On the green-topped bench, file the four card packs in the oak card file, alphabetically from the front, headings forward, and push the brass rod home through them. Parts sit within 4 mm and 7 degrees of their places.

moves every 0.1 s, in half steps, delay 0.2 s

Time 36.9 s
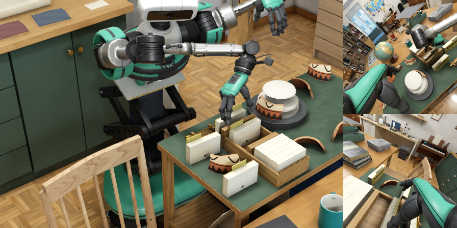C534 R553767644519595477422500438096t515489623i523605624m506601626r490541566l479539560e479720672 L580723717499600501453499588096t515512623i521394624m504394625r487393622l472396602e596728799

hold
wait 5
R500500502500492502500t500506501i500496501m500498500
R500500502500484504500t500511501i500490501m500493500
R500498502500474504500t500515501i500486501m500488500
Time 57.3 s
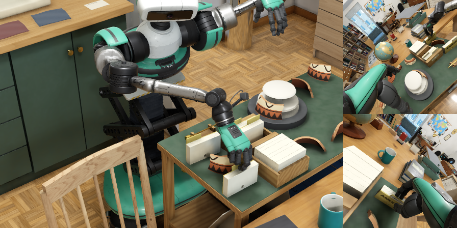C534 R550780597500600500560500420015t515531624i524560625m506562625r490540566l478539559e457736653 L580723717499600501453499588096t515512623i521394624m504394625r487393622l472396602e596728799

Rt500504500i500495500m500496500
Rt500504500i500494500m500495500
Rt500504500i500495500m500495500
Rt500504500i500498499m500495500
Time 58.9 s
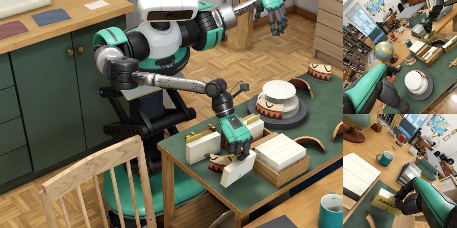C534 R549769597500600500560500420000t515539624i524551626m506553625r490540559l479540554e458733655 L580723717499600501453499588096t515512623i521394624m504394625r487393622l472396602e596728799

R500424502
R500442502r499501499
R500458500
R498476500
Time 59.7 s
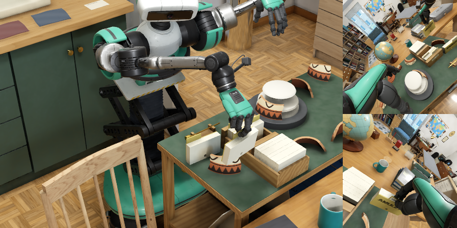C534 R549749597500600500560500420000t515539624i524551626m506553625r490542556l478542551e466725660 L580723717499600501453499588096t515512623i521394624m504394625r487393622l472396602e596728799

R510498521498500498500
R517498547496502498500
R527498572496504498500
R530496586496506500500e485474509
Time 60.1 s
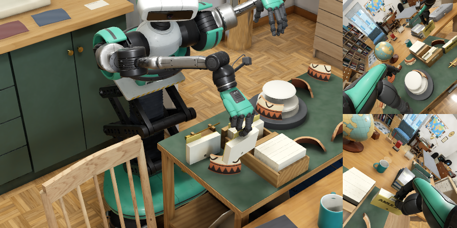C534 R551749600501600499560499420000t515539624i524551626m506553625r490542556l478542551e465725660 L580723717499600501453499588096t515512623i521394624m504394625r487393622l472396602e596728799

R535498594496506498500
R537498596496506498500
R539498595496506498500
R537498594496506500500
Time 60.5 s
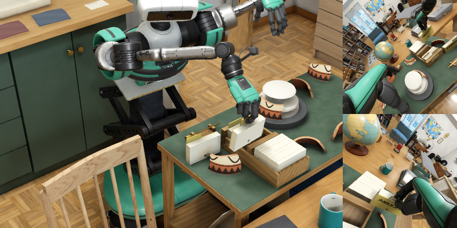C534 R557749616502600496556495417000t515539624i524551626m506553625r490542556l478542551e462720661 L580723717499600501453499588096t515512623i521394624m504394625r487393622l472396602e596728799

R535506592496506500500
R532516582496506498500
R520526555
R510532525
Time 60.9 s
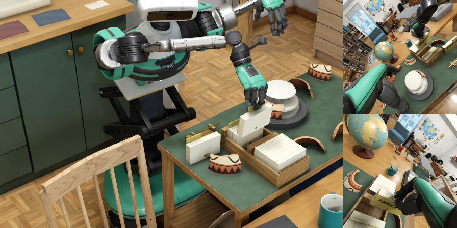C534 R565750635502600492553493415000t515539624i524551626m506553625r490542556l478542551e465716665 L580723717499600501453499588096t515512623i521394624m504394625r487393622l472396602e596728799

R500524506
hold
R498498500
hold
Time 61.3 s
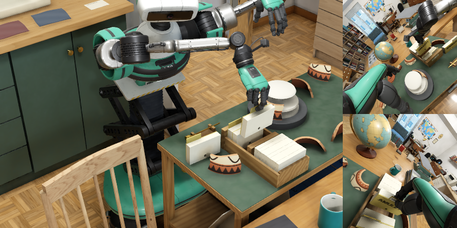C534 R567755640502600492552492415000t515539624i524551626m506553625r490542556l478542551e467717665 L580723717499600501453499588096t515512623i521394624m504394625r487393622l472396602e596728799

R500498500
R502508502496500504500t503515495m499491495r500501500
R504526506491500509500
R507542508489498511500
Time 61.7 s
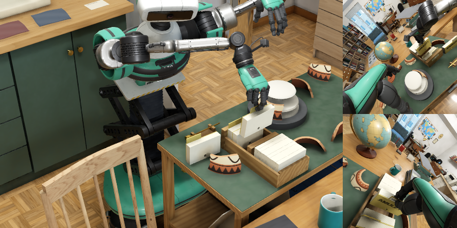C534 R567755640502600492552492415000t515539624i524551626m506553625r490542556l478542551e467717665 L580723717499600501453499588096t515512623i521394624m504394625r487393622l472396602e596728799

R509544507491498511500
R506538506494500506500
R504528504496500504500
R504516504
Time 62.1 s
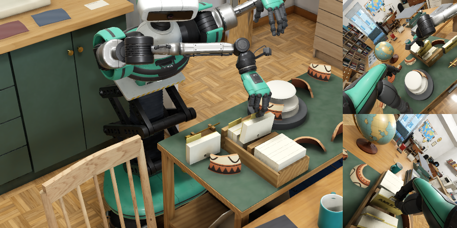C534 R569763641495599485553490416000t515539624i524551626m506553625r490543556l478542551e471718667 L580723717499600501453499588096t515512623i521394624m504394625r487393622l472396602e596728799

R507506508
R504504506502500498500
R496508500505502492500
R486514495509502487500
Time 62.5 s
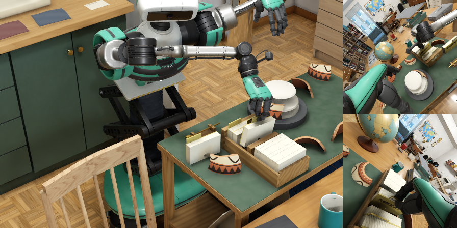C534 R570767642494599485553490416000t515539624i524551626m506553625r490543556l478542551e473720667 L580723717499600501453499588096t515512623i521394624m504394625r487393622l472396602e596728799

R478520498509502487500
R478524504507500491500
R483524509
R489522509e490500495
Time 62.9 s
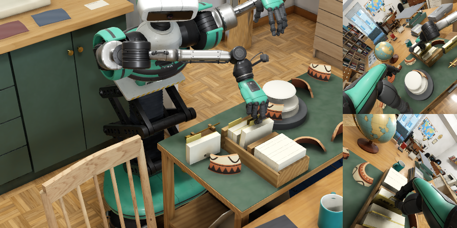C534 R567770641501599490551490415000t515539624i524551626m506553625r490543556l478542551e468721664 L580723717499600501453499588096t515512623i521394624m504394625r487393622l472396602e596728799

R494520504e496500498
R496518504e498502498
R496516504e498502498
R496510504
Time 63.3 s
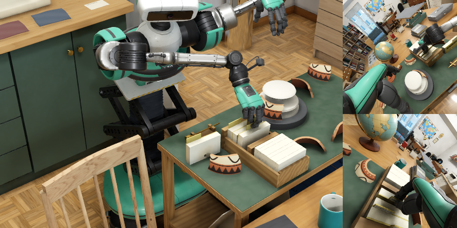C534 R565775643502600491552491415000t515539624i524551626m506553625r490543556l478542551e465721662 L580723717499600501453499588096t515512623i521394624m504394625r487393622l472396602e596728799

hold
hold
hold
Rt503512496i498493497m500494497
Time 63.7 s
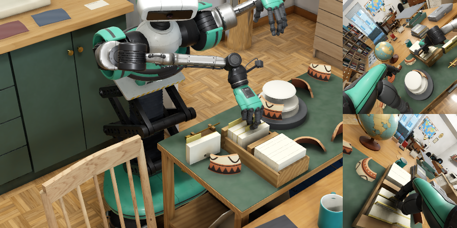C534 R565777643502600491552491415000t515539624i524551626m506553625r490543556l478542551e465722662 L580723718499600501453499588096t515512623i521394624m504394625r487393622l472396602e596728799

R500500500t501504499i499498499m500498499
R500494500t500499500i500501500m500501500
R500484500t500499500i500501500
R498460498t500498500i500502500m500502500
R486440497502500500500t500498500i500502500m500502500
R451450491t500495500i500508500m500506500r500499501l500499501
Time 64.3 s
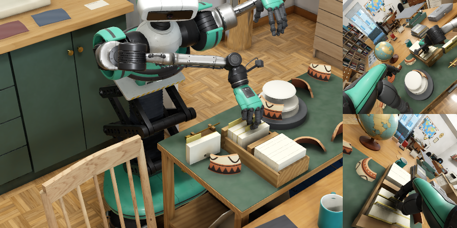C534 R565776643502600491552491415002t515537625i524552626m506554625r490543556l478542551e465721662 L580723717499600501453499588096t515512623i521394624m504394625r487393622l472396602e596728799

R414474482504498502500t500489500i501516501m500511500r500500503l500500503
R392494476506498502500t500489500i500515500m500512500r500499504l500499504
R386500474508496501500r500497505l501498506
R386504476508496503500t500497500i499503499m500505500r500498506
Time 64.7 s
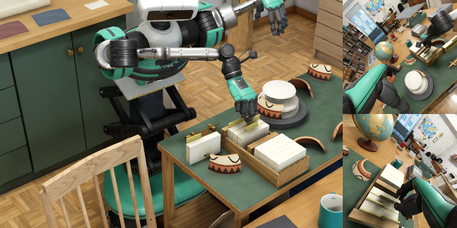C534 R556767642502600492552492415013t515532624i525560626m506560625r490542557l478542552e456718660 L580723718499600501453499588096t515512623i521394624m504394625r487393622l472396602e596728799

R388504478l500499502e389514490
R392504478506498504500r500501503l500500502e394514500
R400506479506498504500r500500502
R427516485506498502500
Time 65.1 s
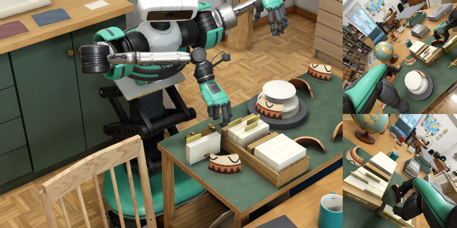C534 R534767637501600496554496416030t515524624i524569625m506569625r490540564l478540558e433720656 L580723717499600501453499588096t515512623i521394624m504394625r487393622l472396602e596728799

R457526493
R484522497l501499501
R496510498500500502500
hold
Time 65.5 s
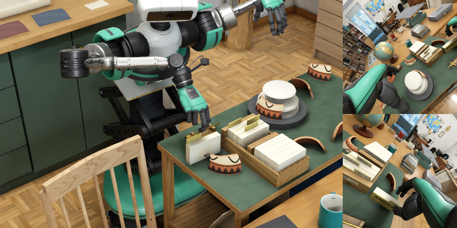C534 R518770634501600500555499416030t515524624i524569625m506570625r490540566l478540559e418724657 L579723717499600501453499588096t515512623i521394624m504394625r487393622l472396602e596728799

hold
R500498502
hold
hold
hold
